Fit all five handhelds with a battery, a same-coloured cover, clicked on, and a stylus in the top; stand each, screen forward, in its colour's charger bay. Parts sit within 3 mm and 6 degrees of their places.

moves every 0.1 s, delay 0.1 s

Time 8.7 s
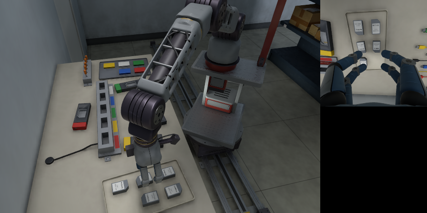C541 R490645344501600501529500404046t518466647i518528647m482528647r482472647e533556425

R501508494t500501500
R499503499
hold
hold
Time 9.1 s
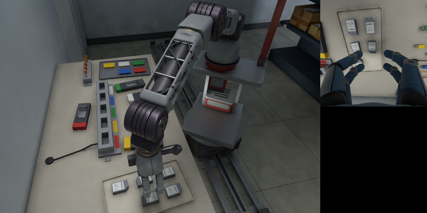C541 R491648341500600500527500404049t518467647i518532647m482532647r482468647e533561422

R500500500
R500501500
R500505499
R499513498e498508496
R499519498e497509495
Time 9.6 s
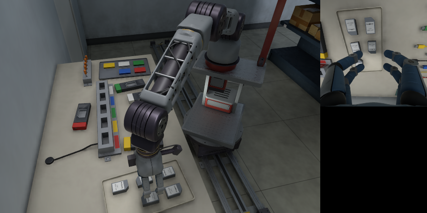C541 R491649341500600500528500404049t518467647i518532647m482532647r482468647e533561422

R500522499e497508495
R500517500e498506496
R500518501
R500512501e499504498
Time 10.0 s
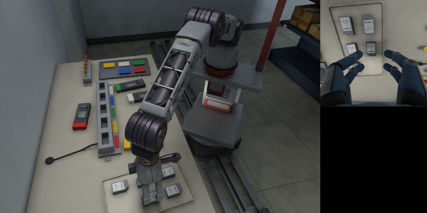C541 R491657340500600500528500404049t518467647i518532647m482532647r482468647e532565420

R500506501e499504499
R500511500e499506498
R501511502e499505499
R501503502
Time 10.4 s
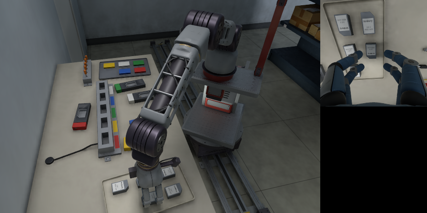C541 R491663340500600500528500404049t518467647i518532647m482532647r482468647e532567420

hold
hold
hold
hold
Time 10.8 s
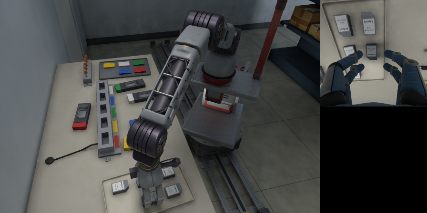C541 R491663341500600500528500404049t518467647i518532647m482532647r482468647e532567420

R501509502
R501518504
R501526505501501499500
R500528504
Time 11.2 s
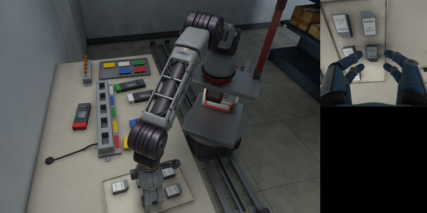C541 R491667341500600500528500404049t518467647i518532647m482532647r482468647e531568420

R500523502
R500513501
R500506500
R500503500
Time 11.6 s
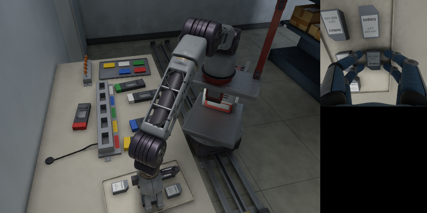C541 R491676343500600501527500404049t518467647i518532647m482532647r482468647e530572418

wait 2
Rt500502500i500498500m500498500r500502500
Rt500505500i500495500m500495500r500505500
Rt500505500
Rt500505500i500495500m500495500r500505500
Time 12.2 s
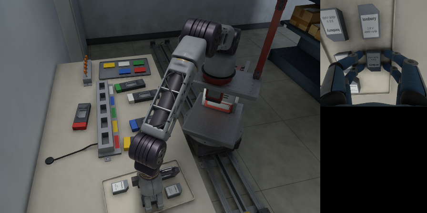C541 R491677343500600501527500404045t518469647i518531647m482531647r482469647e530572418

Rt500505500i500495500m500495500r500505500
Rt500505500i500495500m500495500r500505500
Rt500505500i500495500m500495500r500505500
Rt500502499i500498499m500498499r500502499
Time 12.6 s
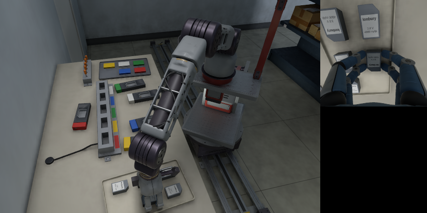C541 R491677343500600501527500404034t518476647i518525647m482525647r482475647e530572418

Rt500508497i500488496m500488496r500511496
Rt500515494i500478492m500479492r500521492
R500498501t500519492i500473489m500473489r500527489
R500492503t500518493m500474490r500526490
R499484509
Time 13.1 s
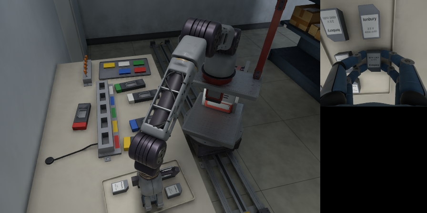C541 R491676343500600501527500404030t518478646i518524646m482523646r482477646e530572418

R497480526500501500500
R495478545500503500500
R493482559500504500500
R493488565500505500500
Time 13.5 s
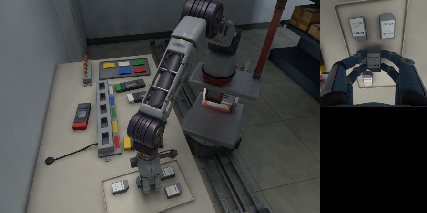C541 R490668356500600500524500403030t518478646i518524646m482523646r482477646e530560425

R493492567500506500500
R493494567500506500500
R493498565500505500500
R493500561500505500500
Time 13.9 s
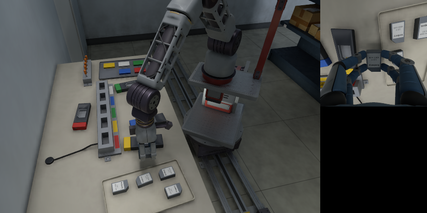C541 R486665384500600499516499401030t518478646i518524646m482523646r482477646e530542441

R495503548
R497506533501502500500
R498509518
R499507508
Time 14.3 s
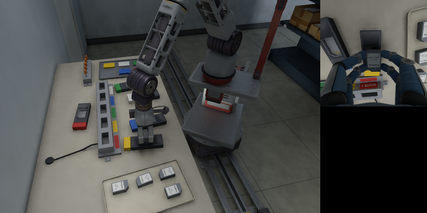C541 R484667402500600499512499401030t518478646i518524646m482523646r482477646e528535452

hold
R500501500
hold
hold
R500505499
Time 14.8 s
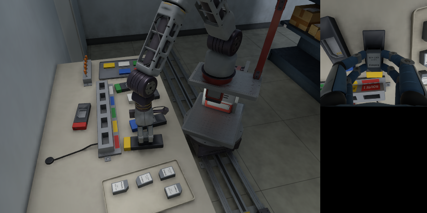C541 R484668403500600500512500401030t518478646i518524646m482523646r482477646e527536452

R499511499501500500500
R499514499
R500511500
R500506500
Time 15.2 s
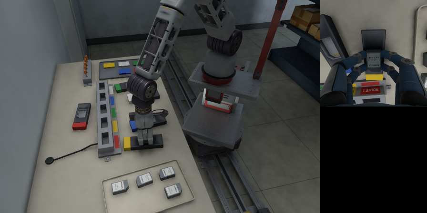C541 R484672403500600500512500401030t518478646i518524646m482523646r482477646e526538450

hold
R500501500
hold
Rt500513496i500480493m500480493r500519494
Rt500504498i500493498m500493498r500507498
R500500500t500499500i500500501m500500501r500500501
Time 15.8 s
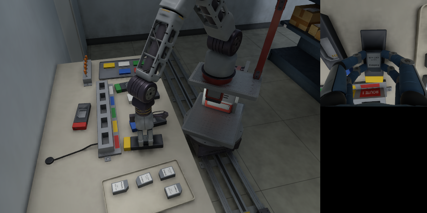C541 R484673403500600500512500401030t518478646i518524646m482523646r482477646e525539449

Ri500501500m500501500r500499500
Ri500501500m500501500
Rt500500499r500500499
R500499500t500498500i500502500m500502500r500499500
R499492500r500499500
R499485500t500499500
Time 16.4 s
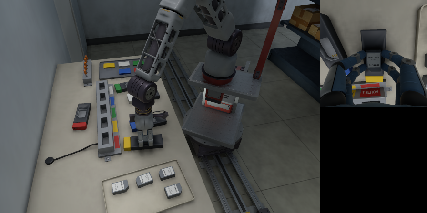C541 R484673403500600500512500401035t518475646i518526646m482526646r482475646e526539449

R499487500
Rt500499500r500499500
Rr500498500
Rm500501500
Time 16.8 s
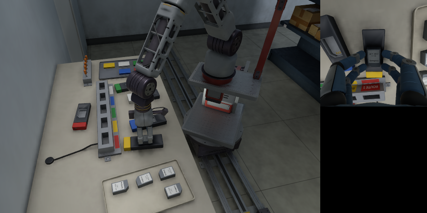C541 R484669403500600500512500401038t518473646i518527646m482527646r482473646e527536451

Rt500500501i500499500m500499500r500501500
Rt500504500i500495500m500495500r500506500
Rt500508500i500492500m500492500r500509500
Rt500510500i500489500m500489500r500511500
Rt500501500i500497500m500497500r500502500
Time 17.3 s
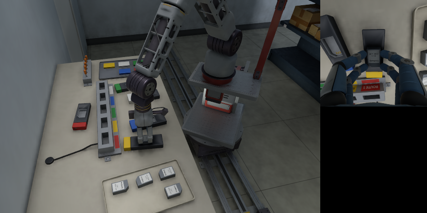C541 R483669403500600500512500401028t518478646i518522646m482522646r482479646e527536451

Rt500507498i500489497m500489497r500511497
Rt500502500i500499500m500499500r500502500
Rt500503501i500497501m500497501r500503501
Rt500499501i500500501m500500501r500500501
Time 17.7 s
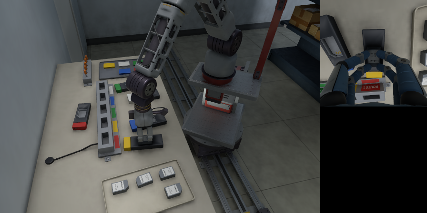C541 R484669403500600500512500401016t518484646i518515646m482515646r482485646e527536451

Rt500507497i500488496m500488496r500512496
R500501500t500501500i500499500m500499500r500500501
R501506500t500504499i500495498m500495498r500505498
R501511500499500500500t500498502i500506502m500506502r500494502
R500512499
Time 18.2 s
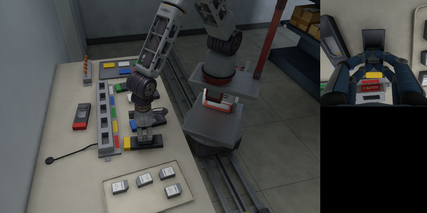C541 R484670403500600500512500401008t518487646i518510645m482510645r482490646e527537451

R500510500r500494502
R500508500t500498501i500505502m500506503
R501506500i500505502r500495501
R501501500t500497502i500505503m500505503r500495502
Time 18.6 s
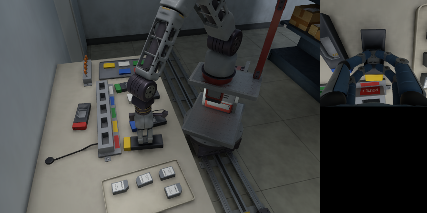C541 R484672403500600500512500401009t519488646i518512645m482512645r482488646e526538450

R501496500t500496502i500505502m500506502r500495502
R500495501r500496502
R500497500t500499500i500501500m500501500r500501500
Rt500501499i500498499m500498499r500502499
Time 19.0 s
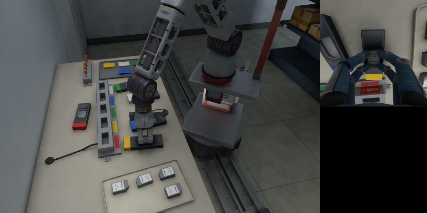C541 R484671403500600500512500401017t518484647i518517648m482517648r482483648e526537450

hold
R500499500t500500499i500499499m500499499r500500499
R502494497t500495500i500504500m500504500r500496500
R505489491t500492500i500508500m500508500r500492500
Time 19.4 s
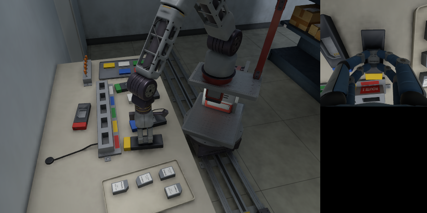C541 R484671403500600500512500401015t518485646i518515647m482515647r482485647e526537450

R513487477500497500500t500490500i500511500m500510500r500489500
R522489463501494500500t500489500i500511500m500511500r500488500
R528492453501492500500t500490500i500511500m500511500r500489500
R530496449500490500500i500507500r500493500
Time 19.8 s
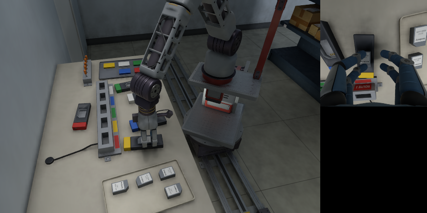C541 R489666394500600500516500401036t518474647i518525647m482525647r482474647e531536448

R530499449500490500500
R528503453500491500500
R521506465499494500500
R513508477499496499500
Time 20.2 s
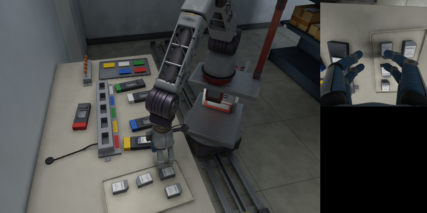C541 R502665373500600501529501404049t518468647i518532647m482533647r482468647e538542437

R506508488
R503508495
hold
R500502500
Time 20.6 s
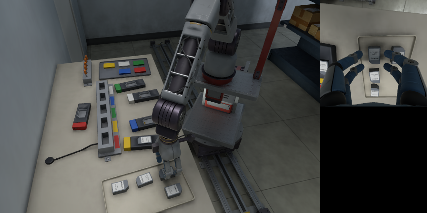C541 R505668367500600500533500405049t518467647i518532647m482533647r482468647e539546432

hold
hold
R500509499500501501500
R500517499
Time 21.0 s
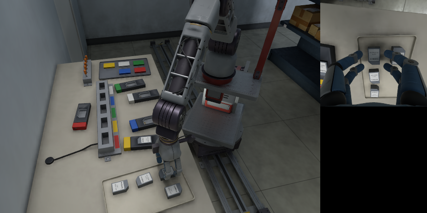C541 R505669367500600500532500405049t518467647i518532647m482533647r482468647e539546432

R500519499
R500513500
R500508500
hold
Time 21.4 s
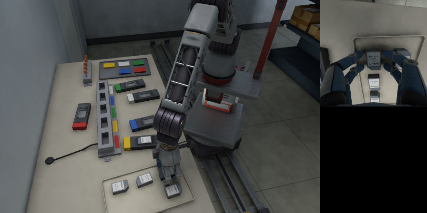C541 R506676367500600500532500405049t518467647i518532647m482533647r482468647e538549430

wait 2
Rt500503500i500496500m500496500r500504500
Rt500505500i500495500m500495500r500505500
Rt500505500i500495500m500495500r500505500
Rt500505500i500495500m500494500r500505500
Rt500505500i500495500m500494500r500505500
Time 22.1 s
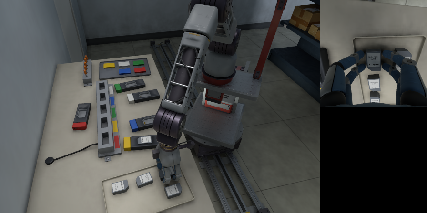C541 R505676367500600500532500405041t518472647i518528647m482529647r482472647e537549429

Rt500505500i500495500m500494500r500505500
Rt500505500i500494500m500494500r500505500
Rt500504499i500494498m500494498r500506498
Rt500511496i500484494m500484494r500516494
Rt500517493i500474489m500474489r500525490
R500496502t500519493i500473489m500473489r500527489
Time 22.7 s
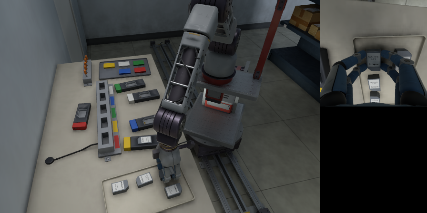C541 R505676367500600500532500405032t518476647i518524647m482524647r482476646e537549429

R499489504t500518493
R496482516r500526490
R492480535
R489482551500501500500
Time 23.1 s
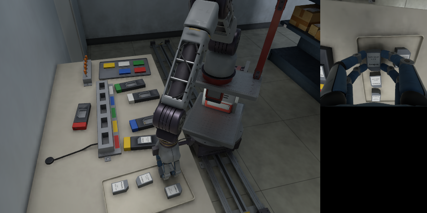C541 R505672369499600500532500405030t518477646i518523646m482523646r482477646e538546432

R487488560
R486494564
R486497566
R486499566501501499500
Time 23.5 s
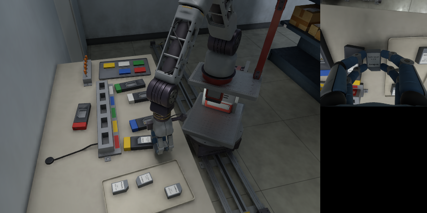C541 R499667393499600499531500405030t518477646i518523646m482523646r482477646e536534447

R486498566
R485498565
R486498565
R486499565501501500500
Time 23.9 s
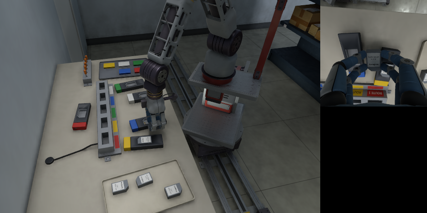C541 R493666421500600500530500405030t518477646i518523646m482523646r482477646e533527462

R486498565
R485499565
R486499565
R486500563
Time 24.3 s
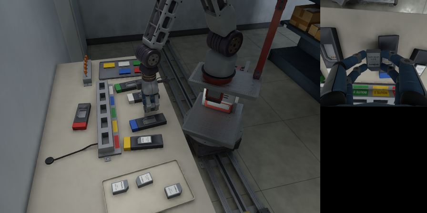C541 R487666448500600500529500404030t518477646i518523646m482523646r482477646e530523476

R487502561501501500500
R488505551
R491508537
R494509522
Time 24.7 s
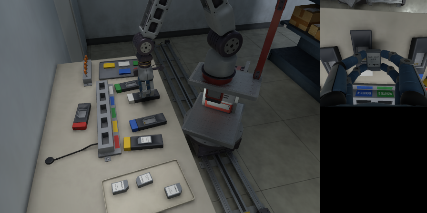C541 R481666473501600500528500404030t518477646i518523646m482523646r482477646e526522488

R497508510
R499505503
hold
hold
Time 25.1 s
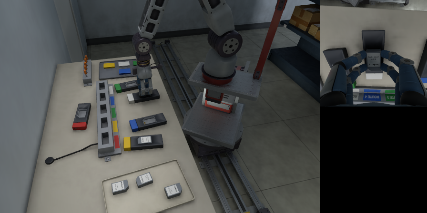C541 R480670479501600500529500404030t518477646i518523646m482523646r482477646e523523490

hold
R499504499499500501500
R499507499
R500509499
